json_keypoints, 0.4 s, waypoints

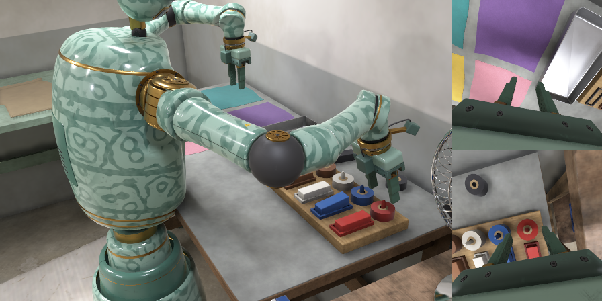R 496 -446 100, 25 -1 -97, 1 -100 1, 61. L 440 196 183, 0 0 -100, 13 -99 0, 41. Base. Camera -157 -1151 689, 33 83 -45, 91 -40 -8
{"right": {"points": [466.8, -445.0, 216.6, 496.3, -405.5, 99.9, 496.7, -486.3, 100.7]}, "left": {"points": [439.9, 195.9, 302.7, 444.1, 165.6, 182.8, 436.2, 225.6, 182.6]}, "base": [0.0, 0.0, 0.000]}

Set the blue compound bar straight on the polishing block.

{"right": {"points": [441.0, -422.3, 221.4, 470.6, -383.9, 104.9, 471.0, -461.7, 105.4]}, "left": {"points": [440.1, 196.0, 302.6, 444.3, 165.7, 182.7, 436.4, 225.7, 182.5]}, "base": [0.0, -0.1, 0.000]}
